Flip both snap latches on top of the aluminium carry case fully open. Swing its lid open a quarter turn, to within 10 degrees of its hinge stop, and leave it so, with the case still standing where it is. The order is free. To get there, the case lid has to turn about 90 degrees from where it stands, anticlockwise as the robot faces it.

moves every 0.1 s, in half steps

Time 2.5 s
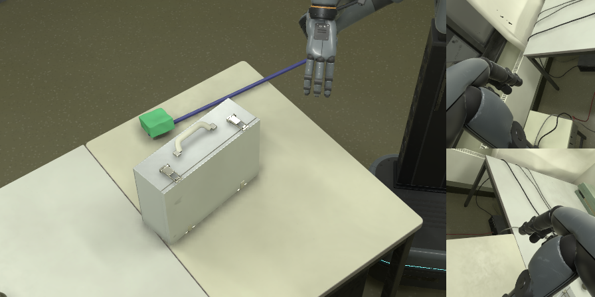C550 R547811570500600500485500401096t517487622i529606624m506607625r482607621e553836643 L633802504500600500515500599096t517513622i529394623m506393625r482393621e724762553

hold
R500504500 L500504500
R500516500e500518500 L500516500e500518500
R500534500e500534500 L500534500e500534500
R500546500e501544503 L500548500e500544500
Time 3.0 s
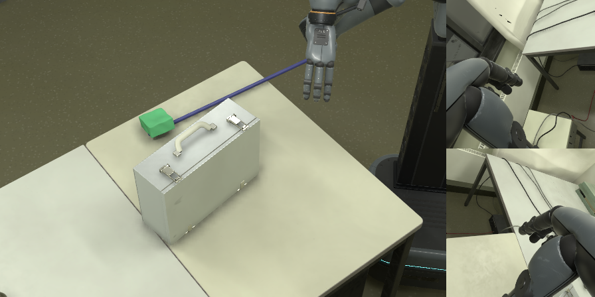C550 R547816570500600500485500401096t517487622i529606624m506607625r482607621e554840643 L633808504500600500515500599096t517513622i529394623m506393625r482393621e724766552

R500552500e504548506 L500550500e503544499
R500548500e503546503 L502548501e503544499
R502542501e500542500 L502542501e500542500
R502540501e500542500 L500542500e500542500
R500540500e498540499 L500540500e500542500
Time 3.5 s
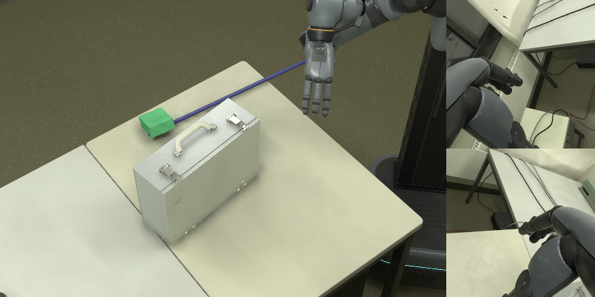C550 R547829570500600500485500401096t517487622i529606623m506607625r482607621e554852644 L633820504500600500515500599096t517513622i529394623m506393625r482393621e724778552

R500536500e497538497 L500536500e500540500
R500526500e493532490 L500526500e499534502
Le499518502
hold
hold
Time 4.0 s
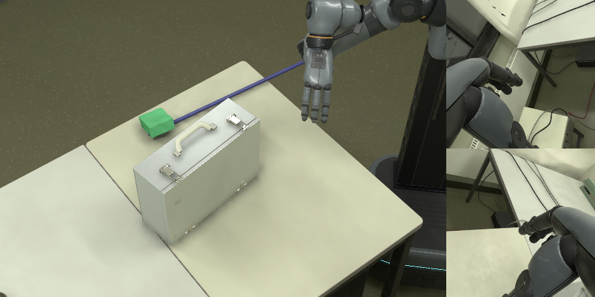C550 R547833570500600500485500401096t517487622i529606624m506607625r482607621e553859643 L633824504500600500515500599096t517513622i529394623m506393625r482393621e724785553

hold
hold
hold
Rm500493500r500499500
Rm500467495r502480501
Rm500444474r504448488
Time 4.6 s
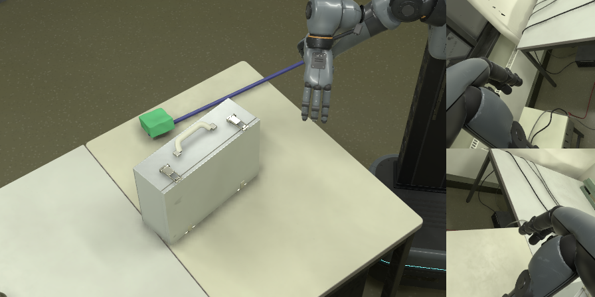C550 R547833570500600500485500401096t517487622i529606624m506596624r482602622e553859643 L633825504500600500515500599096t517513622i529394623m506393625r482393621e724785553

Ri500499500m500448458r505437458
Rm500470460r503457448
Rr501484460
Rm500497491
Rm500500495r500500494
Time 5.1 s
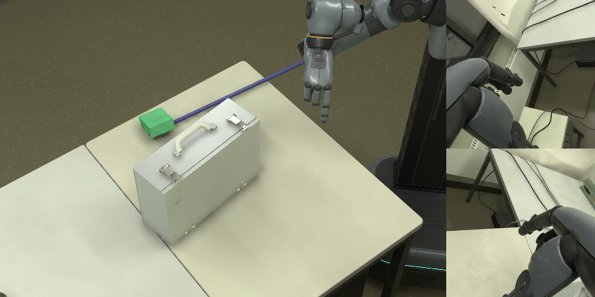C550 R547833570500600500485500401071t517487622i529605624m506544579r487540569e553859643 L633825504500600500515500599096t517513622i529394623m506393625r482393621e724785553

R496502498t500503501i499492502
R475508491500508500500t500508502i499487502e490486526
R450514484500516500500t500511501i499485498m500500499e478466549
R427520478499522502500t500510501i499489495e473452560
R410526470497526501500t500510498i499490489e476452544
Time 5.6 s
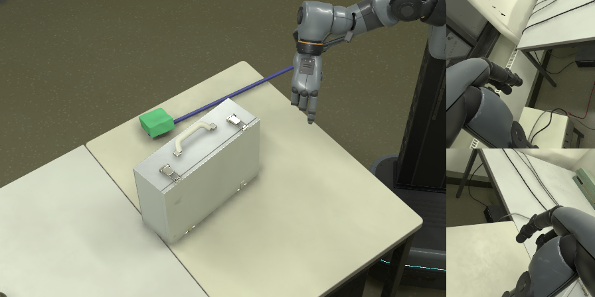C550 R537836567500600500475500403052t517498624i527588623m506544575r487540567e549852651 L633825504500600500515500599096t517513622i529394623m506393625r482393621e724784553

R403528467497528503500t500511492i499488486
R403528467497528503500t500512486i499489489
R404526465497530503500t500512486i499491494
R403526467498530504500t500510491i500498499
R402524469498530505500t500503500i500498500e491490467
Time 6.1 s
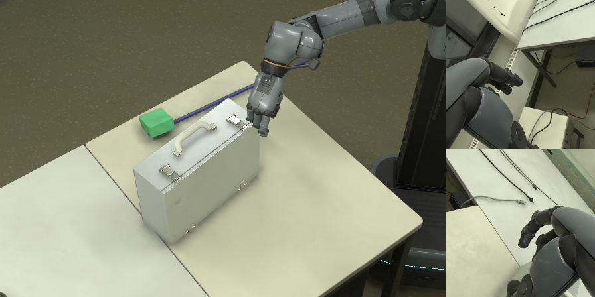C550 R511844558499600500450499413026t517516609i526573609m506544575r487540567e545846650 L633825504500600500515500599096t517513622i529394623m506393625r482393621e724784553

R402526469496530505500t500505500i499493498m500500498r500500498e493492462
R401528466497528503500t500503499i500499500m500499500r500499500
R404528465498528504500t501507496i500496498m500500499r500500499
R403528467498528505500t501513495i499491497m500500497r500500497
R403528467498528505500t500500499i500501501m500500501r500500501
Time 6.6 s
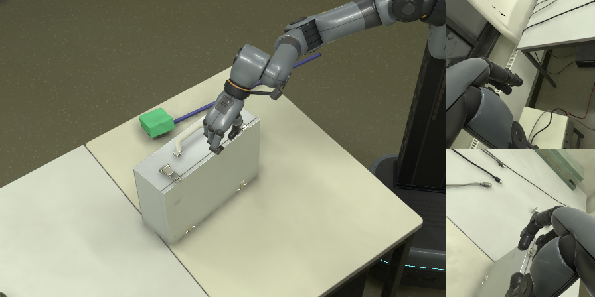C550 R485851549496600499430497429015t518524607i526567607m506544573r487540565e543841638 L633825504500600500515500599096t517513622i529394623m506393625r482393621e724784553

R405532468497528503500t499497501
R405536468496526505500
R411544469498522505500
R421552471498518504500i500501500
R444552479
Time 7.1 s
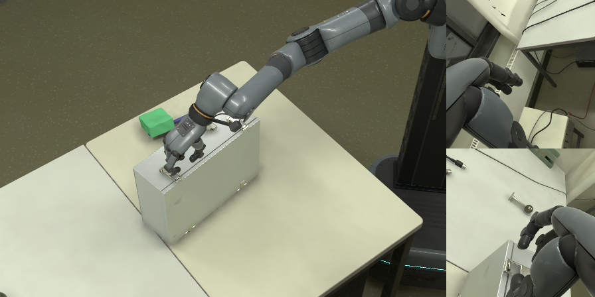C550 R460863541495600499416496446019t517521607i526571609m506543575r487540567e544834619 L633825504500600500515500599096t517513622i529394623m506393625r482393621e724784553

R464544488498504504500
R483524494
hold
R501498498
hold
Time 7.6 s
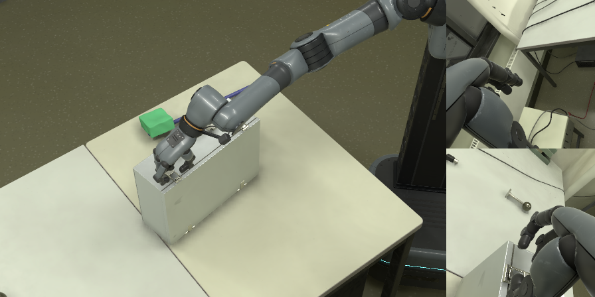C550 R455869540494600499415494447019t517521608i526571609m506543575r487540567e545833613 L633825504500600500515500599096t517513622i529394623m506393625r482393621e724784553

hold
hold
R502502501
R501506503
R500508504500498500500
R500508504
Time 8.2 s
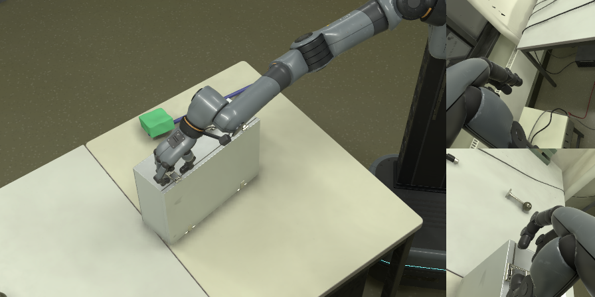C550 R456870540494600499415494447019t517521608i526571609m506543575r487540567e545834613 L633825504500600500515500599096t517513622i529394623m506393625r482393621e724784553

R500508504
R500510504
R500510504
R500508504
R500508504500498500500
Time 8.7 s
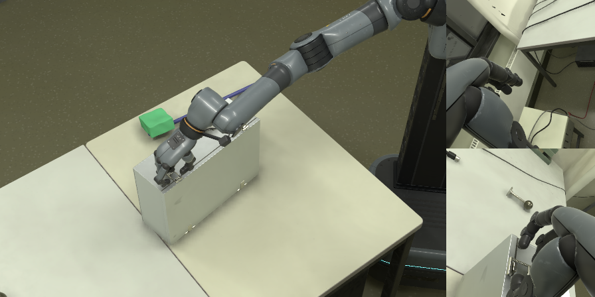C550 R455873541494600499416494447019t517521608i526571609m506543575r487540567e545835615 L633825504500600500515500599096t517513622i529394623m506393625r482393621e724784553

R501508503
R501510503
R501510503
R502510501
R500512500
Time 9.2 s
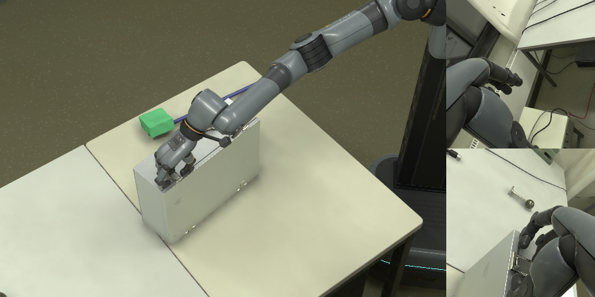C550 R456875542494600499416494446019t517522607i526571609m506543575r487540567e545836616 L633825504500600500515500599096t517513622i529394623m506393625r482393621e724784553

R500500500
Rt501499501
hold
Rt500499500
hold
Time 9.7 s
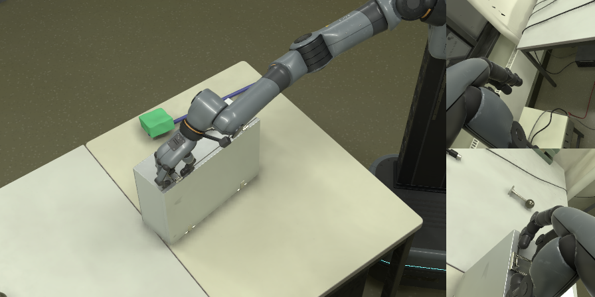C550 R455875542494600499416494446020t518521607i526571609m506543575r487540567e545836615 L633825504500600500515500599096t517513622i529394623m506393625r482393621e724784553

hold
R502502501504500495500t500501501i500498500
R504502502508500493500t500505500i499495500
hold
Ri499495500
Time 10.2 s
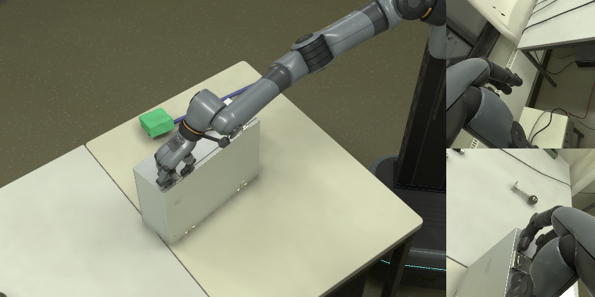C550 R456875542497600502416499446015t517524607i526567609m506543575r487540567e546834613 L633825504500600500515500599096t517513622i529394623m506393625r482393621e724784553

Rt500502500i499495500
Ri500495500
Rt500502500i500495500
Rt500503500i500501500
Rt500499500i500499500
Rt501504498i500495497m500500498r500501498
Rt501509497i499489495m500500497r500500497
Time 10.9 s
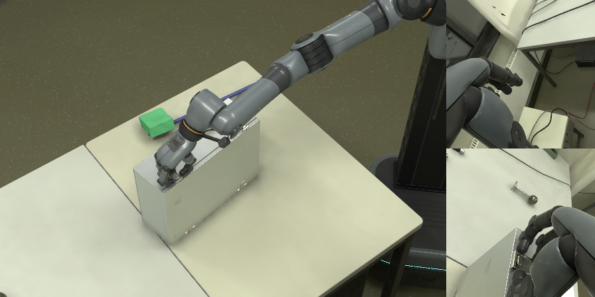C550 R456875542497600502416499446010t517527607i525563609m506543575r487540567e546834613 L633825504500600500515500599096t517513622i529394623m506393625r482393621e724784553

Rt502513495i499486493
Rm500500497r500500497
R501498503t502513496i499487494m500500497r500500497
R502498501t502512496m500500497r500500497
R502498501t501509497i499490496m500500497r500500497
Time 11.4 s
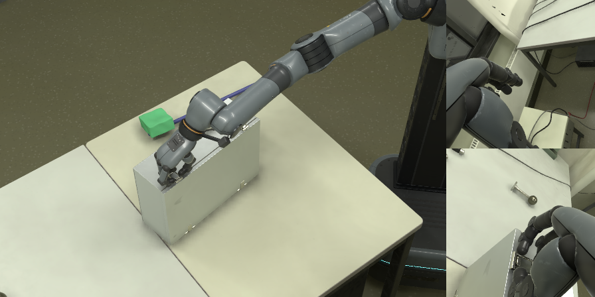C550 R456875542497600502416499446006t517529607i525561608m506544570r487540562e546834613 L633825504500600500515500599096t517513622i529394623m506393625r482393621e724784553

R502494501t501506497i499493497m500500497r500500497
R501492503t501503498i500496498r500501498
R501488503t501502499i500497499r500501500
R501484503m500500501r500501502
R501480503m500500502r500500503
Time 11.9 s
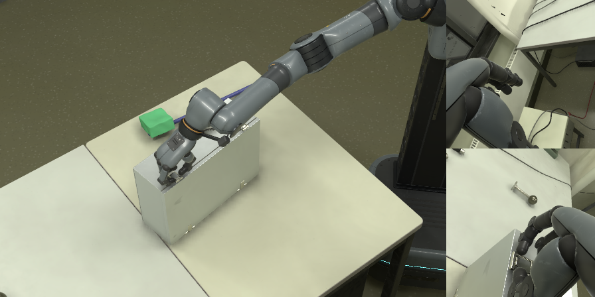C550 R456874542498600502416499446007t517529607i525562610m506543567r487541560e545834613 L633825504500600500515500599096t517513622i529394623m506393625r482393621e724784553

R498472505i500496497m500500503
R491466509
R487470514i500495497
R486476516i499494496
Rt501505498i499492496m500500499
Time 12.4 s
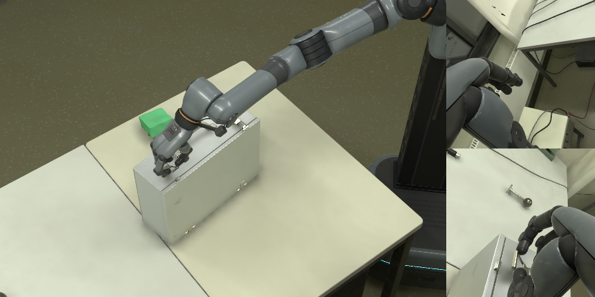C550 R454867544497600502416499446008t517529607i525562609m506543570r487541562e544830613 L633825504500600500515500599096t517513622i529394623m506393625r482393621e724784553

R498496505r500500499
Rt501506498m500500498
Rt501507497i499491496
Rt501506498i500493497
R498500504t500502499i500498499m500500501
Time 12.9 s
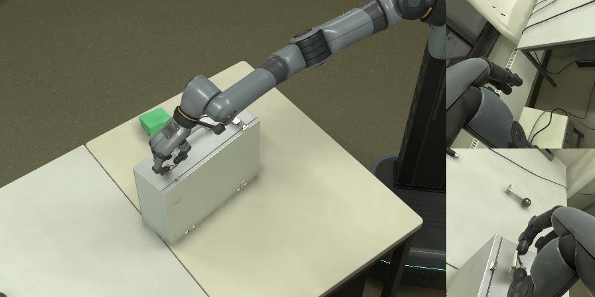C550 R454866545497600502416499446008t517529607i525562609m506544568r487541561e544830613 L633825504500600500515500599096t517513622i529394623m506393625r482393621e724784553

R498498505t500499500i500501500
R498496505t500498500i500502500
R498498504t500497500i500502500
R504512495t500495500i500505500m500500501r500500502
R511524485499500502500t500493501i501508500m500500503r500500503
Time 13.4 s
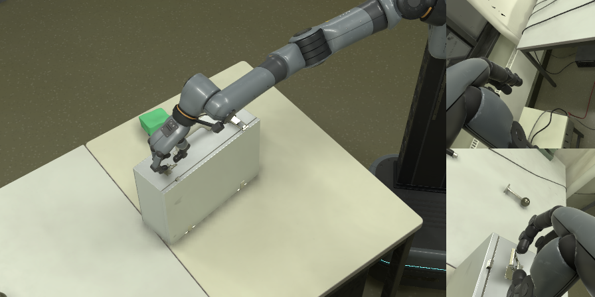C550 R453866546497600502416499446011t517527607i526564609m506544569r487541561e544830613 L633825504500600500515500599096t517513622i529394623m506393625r482393621e724784553

R503524475495500506500t500495501m500500504r500500504
R489514475488500512500t500497500m500500504r500500503 L500500500
R481492489485500513500r500500502
R474472508485500513500
R470464524488500512500r500500501
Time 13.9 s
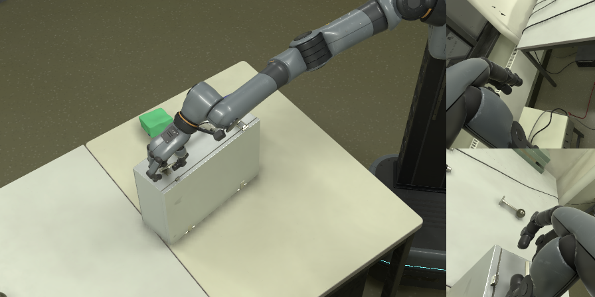C550 R450867541488599493417486447020t517521607i526572609m506543574r487541566e545833615 L633825504500600500515500599096t517513622i529394623m506393625r482393621e724784553

R470474533490500508500
R472486529m500500501
R476496524 L501500498
R486500511
R496502505
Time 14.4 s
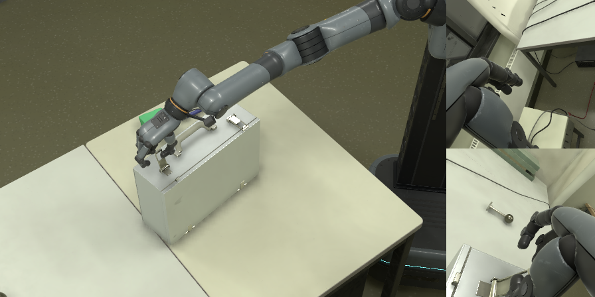C550 R443863548484598488417480447020t517521607i526572609m506543575r487541566e543832618 L633825504500600500515500599096t517513622i529394623m506393625r482393621e724784553

L502500501
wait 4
R499500502t499501501
hold
hold
R511486490501500498500
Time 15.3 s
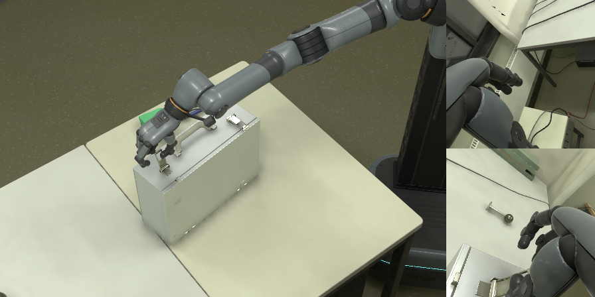C550 R443863548484598488417480448020t518521608i526572609m506543575r487541566e543832618 L633825504500600500515500599096t517513622i529394623m506393625r482393621e724784553

R526474481501498494500t499500500
R552466493502498490500
R576470517508500488500
R584484542509500489500
R581498559509498491500
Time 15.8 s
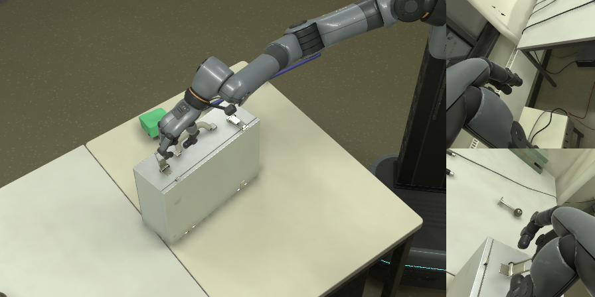C550 R460857552492599493416490446020t517521608i526572609m506543575r487541566e542837629 L633825504500600500515500599096t517513622i529394623m506393625r482393621e724784553

R580510567507498490500
R578516566506500492500
R578520566505500494500
R577520568505500494500
R577522568505500494500e532534576
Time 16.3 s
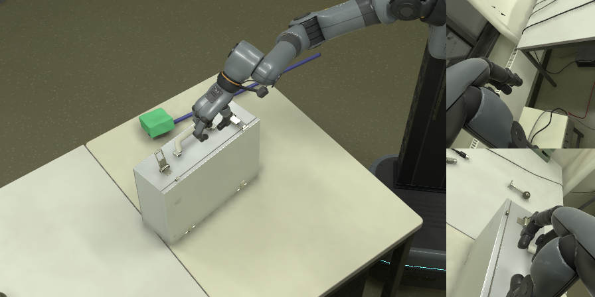C550 R481861570496600497416495446020t517521608i526572609m506543575r487541566e547848652 L633825504500600500515500599096t517513622i529394623m506393625r482393621e724784553

R577526568505500494500
R575530567
R570534563504498495500
R551538547
R530538527502500496500
